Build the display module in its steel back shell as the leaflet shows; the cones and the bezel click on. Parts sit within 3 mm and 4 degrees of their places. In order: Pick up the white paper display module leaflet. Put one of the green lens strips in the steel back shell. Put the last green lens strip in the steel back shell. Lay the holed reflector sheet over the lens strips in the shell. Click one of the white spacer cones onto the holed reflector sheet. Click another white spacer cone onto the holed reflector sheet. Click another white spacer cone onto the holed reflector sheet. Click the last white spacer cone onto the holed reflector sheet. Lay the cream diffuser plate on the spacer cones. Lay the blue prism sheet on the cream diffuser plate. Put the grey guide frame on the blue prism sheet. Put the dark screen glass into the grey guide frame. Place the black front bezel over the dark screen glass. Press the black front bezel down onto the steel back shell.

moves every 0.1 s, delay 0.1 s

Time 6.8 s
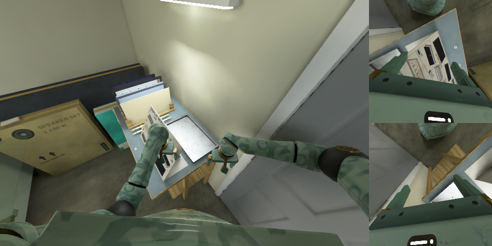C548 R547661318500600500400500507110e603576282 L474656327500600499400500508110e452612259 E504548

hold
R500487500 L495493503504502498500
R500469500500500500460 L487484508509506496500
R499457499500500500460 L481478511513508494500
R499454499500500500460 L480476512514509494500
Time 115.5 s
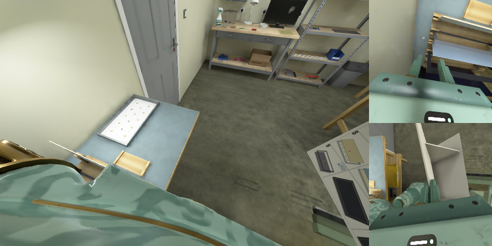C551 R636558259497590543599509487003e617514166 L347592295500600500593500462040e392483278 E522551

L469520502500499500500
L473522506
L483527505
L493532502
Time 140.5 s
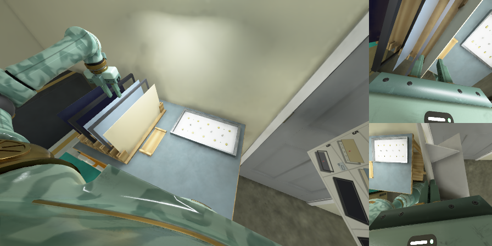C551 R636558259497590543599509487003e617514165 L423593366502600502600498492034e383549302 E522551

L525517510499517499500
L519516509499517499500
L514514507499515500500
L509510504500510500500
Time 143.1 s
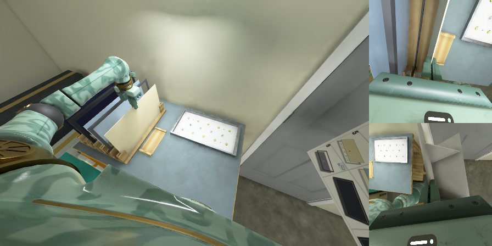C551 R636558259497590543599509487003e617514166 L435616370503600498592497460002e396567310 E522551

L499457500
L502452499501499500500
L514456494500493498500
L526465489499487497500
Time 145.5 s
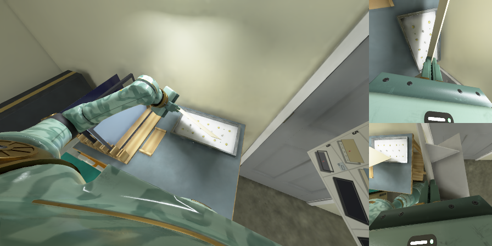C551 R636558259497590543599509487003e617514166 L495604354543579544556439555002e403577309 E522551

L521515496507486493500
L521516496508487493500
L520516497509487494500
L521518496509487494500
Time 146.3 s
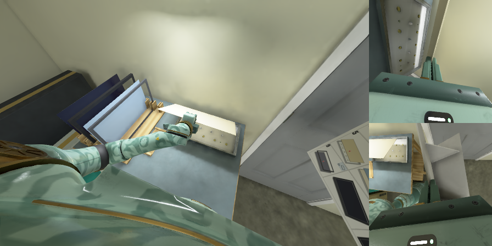C551 R636558259497590543599509487003e617514166 L515621351535551578521414547002e424602295 E522551

L523536498516499493500
L520540499516499494500
L516542501515500495500
L512543501513501495500e528505494
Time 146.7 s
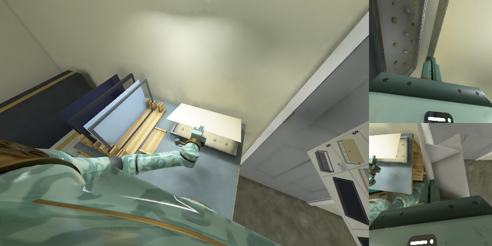C551 R636558259497590543599509487003e617514166 L526638351537526589510404525002e434608287 E522551

L506537501508501497500e524502498
L502528501504500500500e518502499
L499518501
L498509500
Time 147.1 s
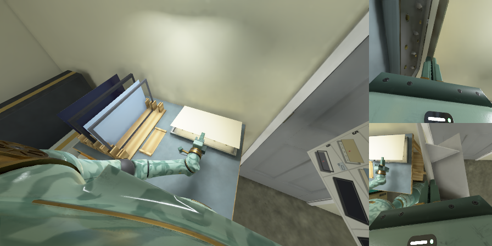C551 R636558259497590543599509487003e617514166 L528652351539515591506401514002e444609285 E522551

L499503500500500500500
hold
hold
L499507500
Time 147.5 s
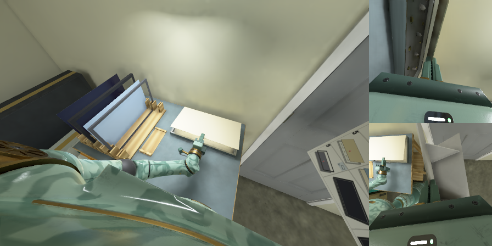C551 R636558259497590543599509487003e617514166 L528653351539516591506401514002e446610285 E522551

L499513499501500499500
L500512499
L500507499501500500533
L499503500
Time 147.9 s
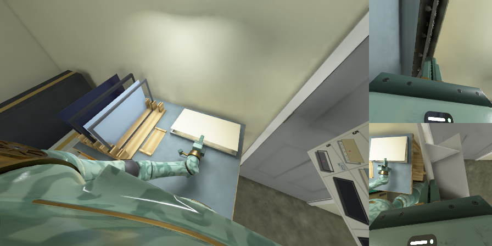C551 R636558259497590543599509487003e617514166 L528658351539515591506401514002e448610284 E522551

L499501500500500500500
hold
L499500500499500501500
L499500501493500503500
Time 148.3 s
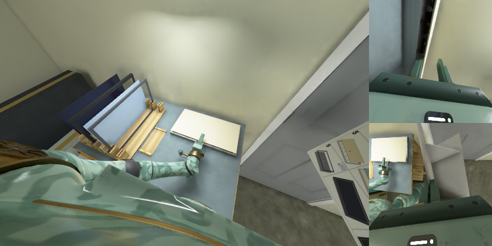C551 R636558259497590543599509487003e617514166 L528659351539515591506401514035e449610284 E522551

L500501502487500505500
L500501501484500507500
L500501501484500507500
L500501501484500507500
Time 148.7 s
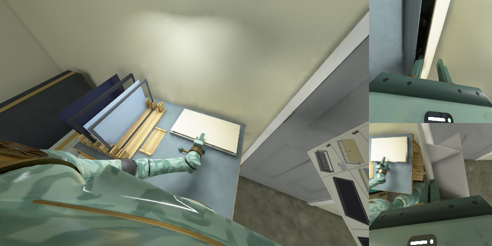C551 R636558259497590543599509487003e617514166 L528659352537536586514407533035e445610285 E522551

L500500501484500507500
L500501500483500507500
L499502499483500507500
L499503499484500507500e505493513
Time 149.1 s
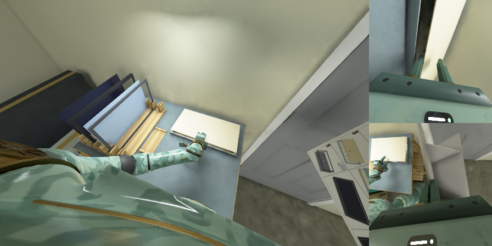C551 R636558259497590543599509487003e617514166 L528660352532560574524420555035e444608288 E522551

L499503498484500507500
L498504498484500507500
L498503497484500507500
L497502493486500506500
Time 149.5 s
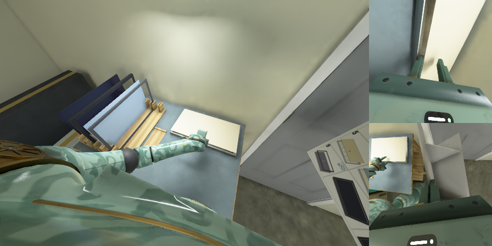C551 R636558259497590543599509487003e617515166 L528662351524578557531438572035e447606293 E522551

L495499488489500504500
L491491482494499502500
L488481477
L488471474
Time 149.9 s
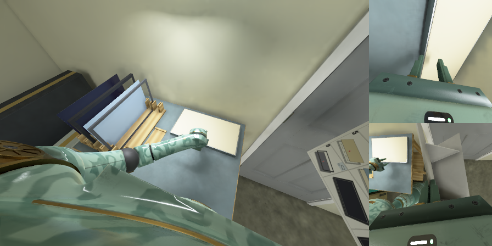C551 R636558259497590543599509487003e617514166 L525659344520587546534450580035e448606293 E522551

L489467476
L493479486
L498493495
L500499500
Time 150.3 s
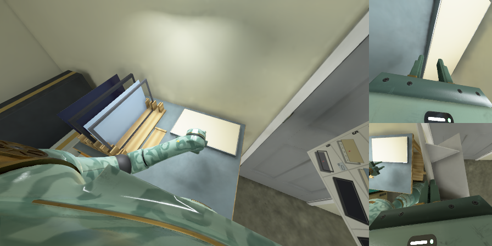C551 R636558259497590543599509487003e617515166 L522649337520587546534450579035e442608289 E522551

hold
L498499502501501500500
L490498513505506500500
L482497525509511499500
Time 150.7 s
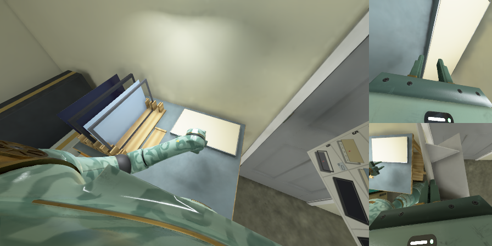C551 R636558259497590543599509487003e617515166 L521649337521586547536449578035e442608289 E522551

L476495531511514499500
L474492530510515500500
L472489529509515502500
L471487527509516503500
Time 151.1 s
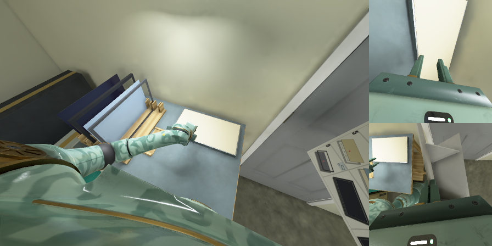C551 R636558259497590543599509487003e617515166 L511646350531578554550438561035e427602296 E522551

L469484526508516504500
L467482525506516505500
L466480524505516505500
L465478522504516506500
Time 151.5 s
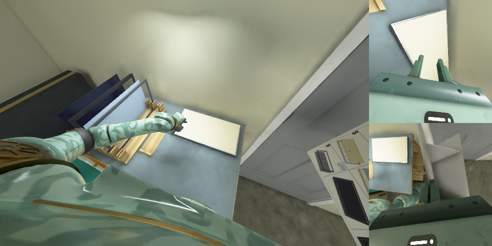C551 R636558259497590543599509487003e617515166 L497639362540575554566436539035e411590304 E522551

L464476519503516508500
L463475518502515508500
L462474517502515509500
L461473515501516509500
